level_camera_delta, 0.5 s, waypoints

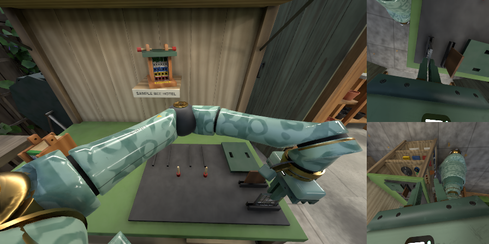R 560 300 -13, -38 88 27, 6 31 -95, 31. L 263 372 174, 0 100 1, 3 -1 100, 5. Base. Head 34 34. Camera 1338, 0 57 82, 100 0 0

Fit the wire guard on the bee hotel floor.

R500500500 L498480500499499500495 B500500499
